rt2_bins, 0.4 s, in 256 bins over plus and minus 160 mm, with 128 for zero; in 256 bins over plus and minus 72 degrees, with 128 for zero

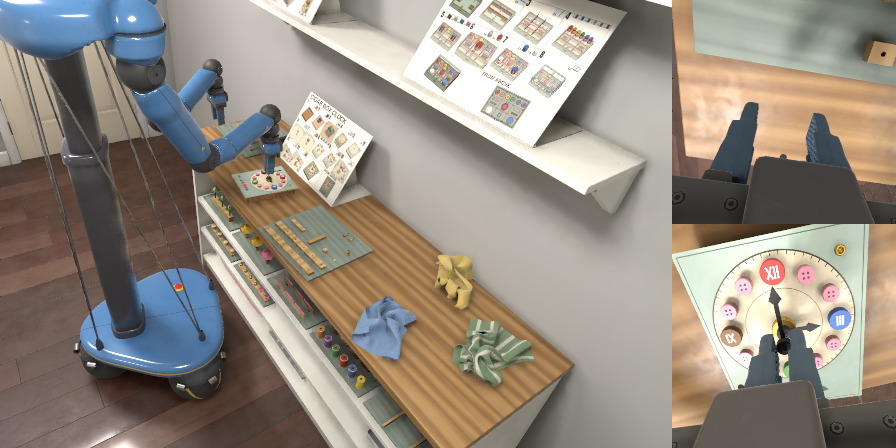R 468 80 881, 0 0 -100, 15 -99 0, 13. L 336 472 904, 6 4 -100, 25 -97 -3, 44. Base. Camera 117 -1449 1862, 31 73 -61, 94 -32 10

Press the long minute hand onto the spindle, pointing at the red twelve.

0 128 127 113 128 128 128 255 128 128 128 128 128 128 135 128 128 128
